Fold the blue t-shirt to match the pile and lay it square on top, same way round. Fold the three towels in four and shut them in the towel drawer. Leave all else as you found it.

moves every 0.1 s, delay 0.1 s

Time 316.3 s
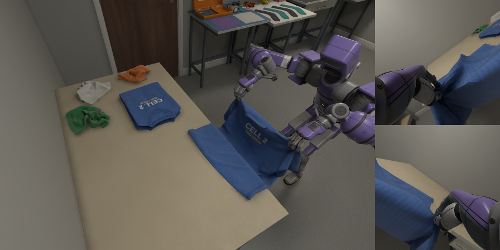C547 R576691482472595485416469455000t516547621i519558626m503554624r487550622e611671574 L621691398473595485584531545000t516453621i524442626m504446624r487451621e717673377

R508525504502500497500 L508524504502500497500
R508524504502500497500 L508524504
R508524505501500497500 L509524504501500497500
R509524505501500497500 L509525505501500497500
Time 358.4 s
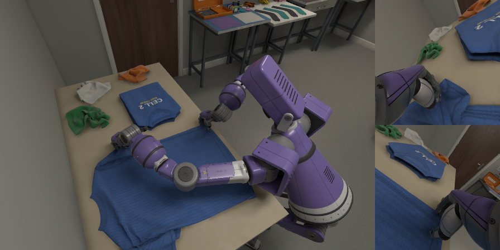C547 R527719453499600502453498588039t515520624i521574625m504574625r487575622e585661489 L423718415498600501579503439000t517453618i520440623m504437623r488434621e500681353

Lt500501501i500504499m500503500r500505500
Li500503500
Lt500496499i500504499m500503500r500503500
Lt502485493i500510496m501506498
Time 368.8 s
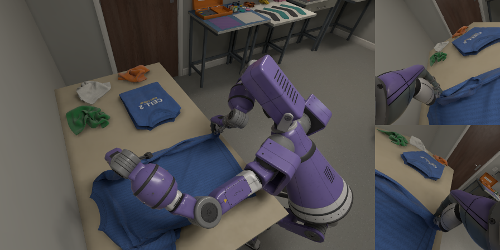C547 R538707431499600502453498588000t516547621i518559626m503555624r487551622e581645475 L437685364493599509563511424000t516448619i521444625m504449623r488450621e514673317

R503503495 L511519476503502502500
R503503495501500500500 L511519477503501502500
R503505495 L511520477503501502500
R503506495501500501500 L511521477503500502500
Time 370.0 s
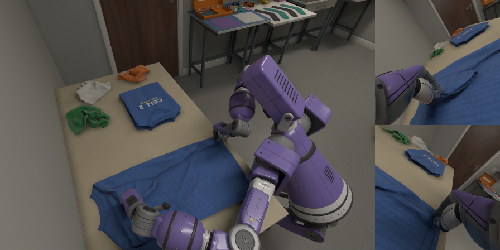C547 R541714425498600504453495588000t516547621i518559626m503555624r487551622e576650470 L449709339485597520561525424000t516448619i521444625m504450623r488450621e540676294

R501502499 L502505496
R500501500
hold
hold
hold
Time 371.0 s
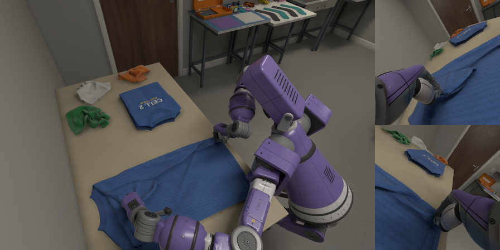C547 R541715425497600505453494588000t516547621i518559626m503555624r487551622e575650470 L450711338484596521560527424000t516448619i521444625m504450623r488450621e542676293

R499503501 L500508501503500502500
R499504501 L500509501503500502500
R499504501 L499508501503500502500
R500503501 L500507501502500502500
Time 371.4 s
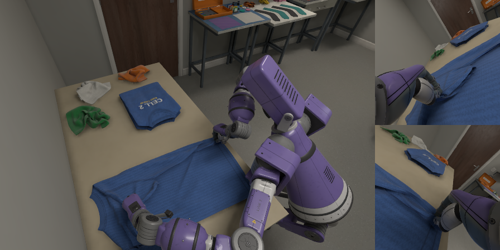C547 R541716426497600505453494588000t516547621i518559626m503555624r487551622e575651470 L450714338481595524559531426000t516448619i521444625m504450623r488450621e543677292

R500502501 L500505501502500502500
L500504500
R500501500
hold
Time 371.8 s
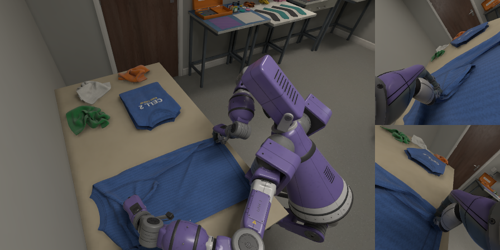C547 R541717426497600505453494588000t516547621i518559625m503555624r487551622e575651470 L450717338478594527559534427000t516448619i521444625m504450623r488450621e544678292

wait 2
Lt504480489i498521491m501506497
Lt502493497i499513495m501501499r500497500
Rt503523487i501477490m502492496r500501500 Lt500510504i499502499m500495502r500493500
Rt501511496i502485495m501496499r500503500 Lt499516505i499499500m500493502r500492500
Rt498496502i500495499m501500501r500506500 Lt499516504m499492502
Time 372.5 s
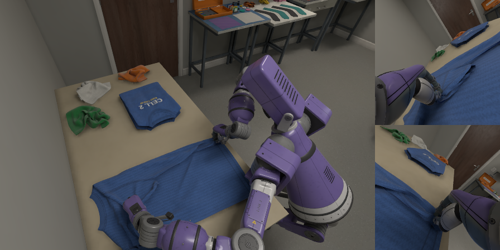C547 R541717426497600505453494588000t517547621i521559626m503555624r487551622e575651470 L450717338479594527559534427000t516451621i522444626m504449623r488447621e544678292

Rt498490504i498500500m500502501 Lt500509502i499499500m500496501
Rt498486503i499502499m500505500r500507500 Lt500506500i499496500m500496500r500496500
Rt499487502i499504500m500505500 Lt500503500
Rt500495500i500503500m500503500 Lt500502500i500497500
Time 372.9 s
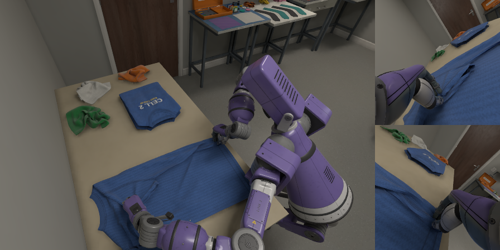C547 R541717426497600505453494588009t515535624i521559625m504559625r487559622e575651470 L450717339479594527559534427010t515466624i521442625m504440625r488440621e544678292

Ri500501500
R500500499t500499500i500503500m500503500r500503500 L501500499t500503500i500496500m500497500r500497500
hold
R501500499t500496500i500505500m500505500r500505500 L501500499t500505500i500495500m500495500r500495500
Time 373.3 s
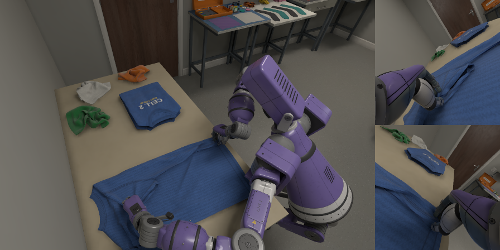C547 R541717426497600505453494588014t515532624i521561625m504561625r487562622e575651470 L450717338479594527559534427014t515467624i521439625m504438625r488438621e544678292

R501500499 L501500499t500505500i500496500r500496500
R501500499t500496500i500504500m500504500r500504500 L501499498t500505500i500496500m500496500r500495500
R501500498t500496500i500504500m500504500r500504500 L501499498t500505500i500496500m500496500r500496500
R501497497t500495500i500504500m500504500r500504500 L502495497t500504500i500496500m500496500r500496500
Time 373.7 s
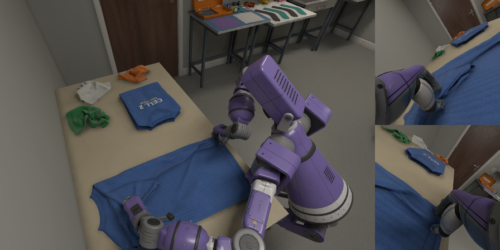C547 R541717425497600505453494588023t515528624i521566625m504566625r487567622e575651470 L450717338479594527559534427025t515473624i521433625m504433625r488432621e545678292

R502493496t500496500i500504500m500504500r500504500 L504489495t500505500i500495500m500495500r500495500
R503488495t500496500i500504500m500504500r500504500 L505482492t500504500i500496500m500496500
R503485495t500496500i500503500m500503500 L507477490t500505500i500495500m500495500r500495500
R501484497 L508475490498500498500t500504500i500496500m500496500
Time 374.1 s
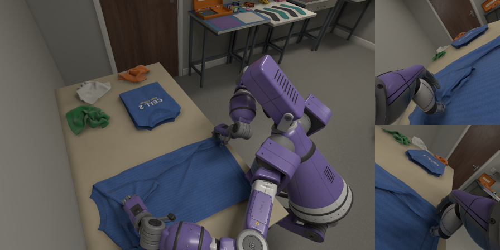C547 R542713424497600505453494588035t515522624i521572625m504572625r487573622e575650469 L452711335478594527559534427037t515479624i521427625m504427625r488426621e546678291

R499484499499500499500e505489500 L509474492493500495500t500503500r500497500
R497484501498500499500e507487501 L510473494490501492500t500502500i500498500m500498500
R495485503498500499500e507488501 L512474495489501491500
R493487504 L513477496490500491500t500501500r500499500
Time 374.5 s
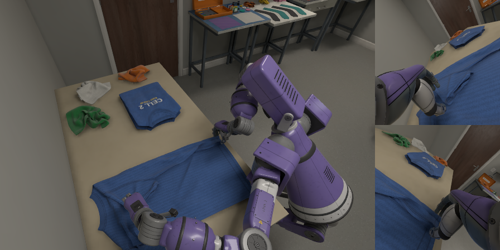C547 R542707423498600504452496588038t514520624i521573625m504573625r487574622e577646469 L456701332486597518560523423044t515483624i521423625m504423625r488423621e547674291

R492489504499500499500 L512480497491500493500t500501500
R494491504 L510485499493500495500
R495494503 L507490500495500496500
R497496502 L505493500497500497500
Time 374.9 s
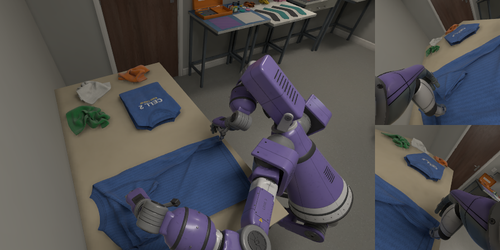C547 R539703425499600502453497588038t514520624i521573625m504573625r487574622e579643470 L461693330494600506562508422046t515484624i521423625m504423625r488422621e545670292

hold
hold
hold
B497501500
B489504500
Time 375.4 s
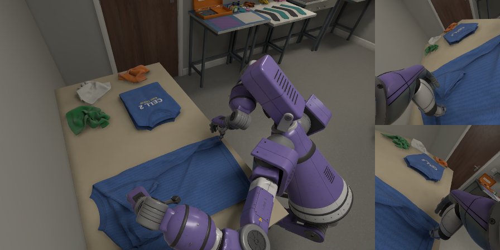C547 R539702425499600503453497588038t514520624i521573625m504573625r487574622e579643470 L462692330497600505562506422046t515484624i521423625m504423625r488422621e544670292

B477509500
R501499498500500500500 B464514500
B453518500
B445521500
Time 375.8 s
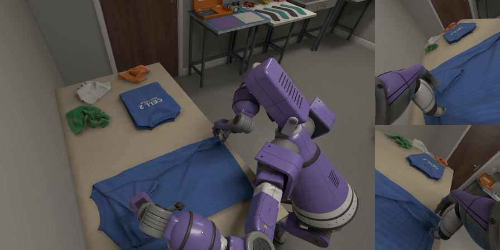C547 R542702418499600502452498588038t514520624i521573625m504573625r487574622e583643462 L466692323497600504562505422046t515484624i521423625m504423625r488422621e548670285

B440522500
B438523500
B438524500
B442522500
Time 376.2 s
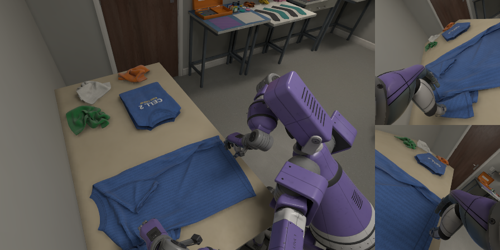C547 R555702395499600502453498588038t514520624i521573625m504573625r487574622e595643440 L478692300497600505562506422046t515484624i521423625m504423625r488422621e560670262

B447520500
B455517500
B466513500
B478508500
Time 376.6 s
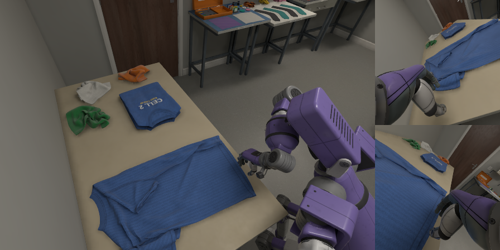C547 R565702376499600502453497588038t514520624i521573625m504573625r487574622e606643419 L489692281496600505562506422046t515484624i521423625m504423625r488422621e571670241

B491503500
hold
hold
hold
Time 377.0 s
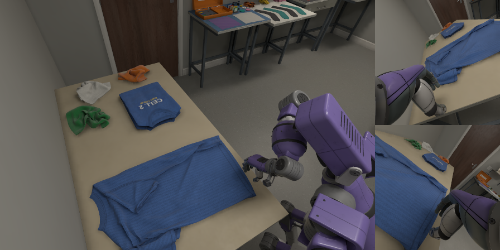C547 R569702368499600503453497588038t514520624i521573625m504573625r487574622e610643414 L493692273496600505562506422046t515484624i521423625m504423625r488422621e575670236

hold
hold
hold
R499500498 L498500506
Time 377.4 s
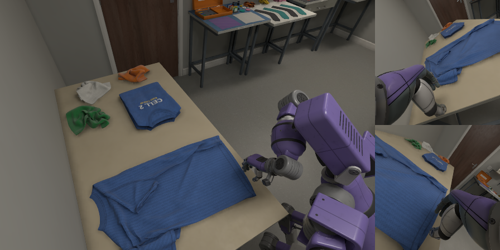C547 R569702369499600502453498588038t514520624i521573625m504573625r487574622e609643414 L493692274497600505562506422046t515484624i521423625m504423625r488422621e574670236

R498500496 L497501512500499500500t500499500r500501500
R496501493 L495503520499498499500t501495500i500503500m500501500
R495502491 L494505525498497499500t500498500i500502500m500502500r500502500
R494504488 L492509532498497499500t500494500i500504500m500502500r500502500
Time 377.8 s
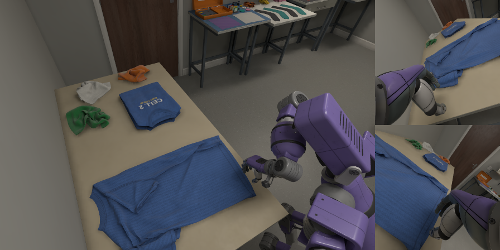C547 R568702367499600502453498588038t514520624i521573625m504573625r487574622e609643412 L491693280497600504563505423042t515481624i521424625m504423625r488423621e573669237

R494506485 L491514536498496499500t501485497i500508498m500505499r500504500
R494510484 L492521536499496498500t500499500i500501500m500501500
R495514484500501500500 L494526532499497499500t500493499i500505500m500504500
R496518486500502500500 L497528523t499507502i500498501m500501501
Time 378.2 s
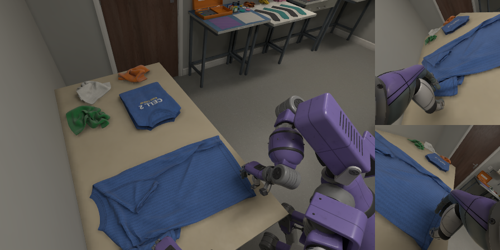C547 R566705362499600502453498588038t514520624i521573625m504573625r487574622e605645407 L488698292499600501567501426028t516472623i521430624m504427625r488426621e567670240

R498521490500502501500 L499527515501500501500t500505501m500501500
R499519494500502501500 L500521508
R500515496 L501516505501501501500
R500508498 L500508502
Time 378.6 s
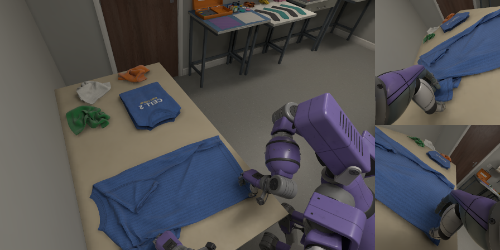C547 R565712357499600503455497589038t514520624i521573625m504573625r487574622e602649402 L487709299499600501568502427035t515478624i521428625m504428625r488427621e565670241

L500503500
hold
R500500500
hold
L500501501
R499501501 L499503501
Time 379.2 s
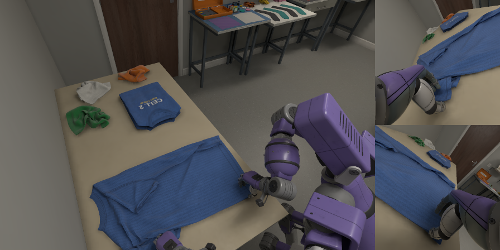C547 R565715357499600503455497589038t514520624i521573625m504573625r487574622e601650401 L488711300498600502567502426035t515479624i521428625m504428625r488427621e566670241

R498502501 L498505502
R498502502 L498507502
R498503502 L498509502
R499504502 L499510501
